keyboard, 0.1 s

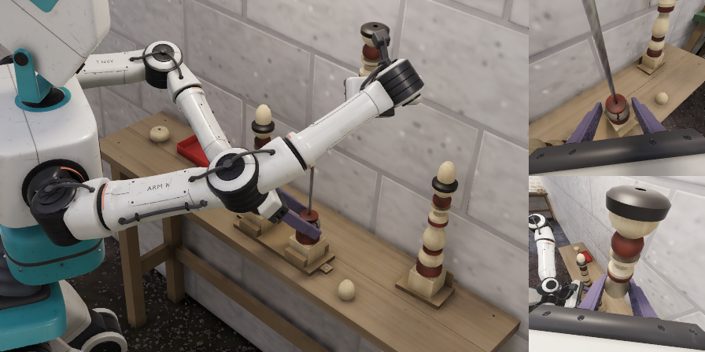R 210 783 1328, -7 60 80, 100 0 9, 48. L 124 1149 1402, 69 69 19, 27 0 -96, 69. Base. Camera 1256, 1 59 81, 100 -2 0

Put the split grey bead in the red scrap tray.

R> x11 L> d1
